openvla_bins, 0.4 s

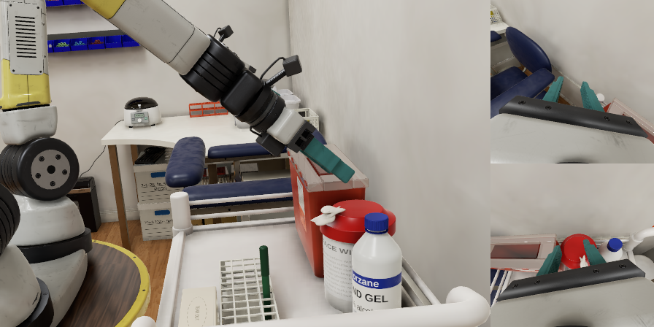R 148 8 838, 75 56 35, 26 24 -94, 52. L 56 -166 1270, 72 39 57, 54 19 -82, 42. Camera 1341, -7 -96 -27

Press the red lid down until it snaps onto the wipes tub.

80 101 109 133 131 115 182 128 128 128 128 128 128 98
